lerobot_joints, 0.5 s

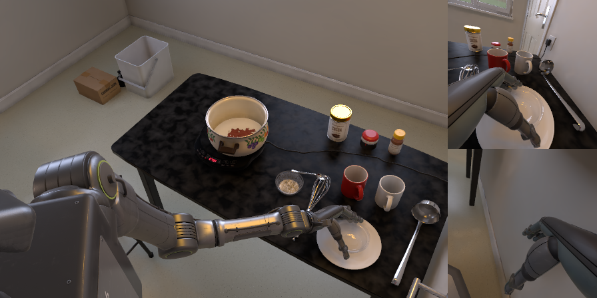R joints -9 -6 51 -25 -5 19, 345 -193 499, 0 0 -100, 100 0 0, 114, tips 18 -13 147, 25 124 148, 5 125 149, -15 125 145, -33 123 122. L joints 11 17 71 4 -27 74, 708 394 793, 56 -43 -71, -61 -79 0, 114, tips 18 15 146, 25 -124 148, 5 -125 148, -15 -126 144, -33 -123 122. Torso joints 887. Camera 293 -176 1911, 6 68 -73, 98 -17 -8
{"right_j1.pos": -9.1, "right_j2.pos": -5.8, "right_j3.pos": 50.6, "right_j4.pos": -25.3, "right_j5.pos": -5.4, "right_j6.pos": 19.0, "right_grip.pos": 100, "right_thumb_x.pos": 17.7, "right_thumb_y.pos": -12.7, "right_thumb_z.pos": 147.0, "right_index_x.pos": 25.1, "right_index_y.pos": 124.1, "right_index_z.pos": 148.4, "right_middle_x.pos": 4.7, "right_middle_y.pos": 124.6, "right_middle_z.pos": 149.1, "right_ring_x.pos": -14.9, "right_ring_y.pos": 125.1, "right_ring_z.pos": 144.7, "right_little_x.pos": -33.4, "right_little_y.pos": 123.0, "right_little_z.pos": 122.4, "left_j1.pos": 10.8, "left_j2.pos": 16.5, "left_j3.pos": 71.4, "left_j4.pos": 4.1, "left_j5.pos": -27.3, "left_j6.pos": 74.0, "left_grip.pos": 100, "left_thumb_x.pos": 17.8, "left_thumb_y.pos": 14.5, "left_thumb_z.pos": 146.1, "left_index_x.pos": 24.6, "left_index_y.pos": -123.8, "left_index_z.pos": 148.5, "left_middle_x.pos": 5.1, "left_middle_y.pos": -125.2, "left_middle_z.pos": 148.1, "left_ring_x.pos": -15.2, "left_ring_y.pos": -126.2, "left_ring_z.pos": 144.2, "left_little_x.pos": -33.2, "left_little_y.pos": -122.8, "left_little_z.pos": 122.5, "t1.pos": 886.6}

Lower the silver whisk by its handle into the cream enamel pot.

{"right_j1.pos": -9.1, "right_j2.pos": -5.8, "right_j3.pos": 50.6, "right_j4.pos": -25.3, "right_j5.pos": -5.4, "right_j6.pos": 19.0, "right_grip.pos": 100, "right_thumb_x.pos": 17.7, "right_thumb_y.pos": -12.6, "right_thumb_z.pos": 147.0, "right_index_x.pos": 25.1, "right_index_y.pos": 124.1, "right_index_z.pos": 148.4, "right_middle_x.pos": 4.7, "right_middle_y.pos": 124.6, "right_middle_z.pos": 149.1, "right_ring_x.pos": -14.9, "right_ring_y.pos": 125.1, "right_ring_z.pos": 144.7, "right_little_x.pos": -33.4, "right_little_y.pos": 122.9, "right_little_z.pos": 122.4, "left_j1.pos": 10.6, "left_j2.pos": 16.6, "left_j3.pos": 72.5, "left_j4.pos": 4.1, "left_j5.pos": -28.2, "left_j6.pos": 74.1, "left_grip.pos": 100, "left_thumb_x.pos": 17.8, "left_thumb_y.pos": 17.6, "left_thumb_z.pos": 144.3, "left_index_x.pos": 25.6, "left_index_y.pos": -131.8, "left_index_z.pos": 144.4, "left_middle_x.pos": 5.2, "left_middle_y.pos": -129.9, "left_middle_z.pos": 146.1, "left_ring_x.pos": -15.1, "left_ring_y.pos": -129.9, "left_ring_z.pos": 141.7, "left_little_x.pos": -33.1, "left_little_y.pos": -127.6, "left_little_z.pos": 119.0, "t1.pos": 886.6}
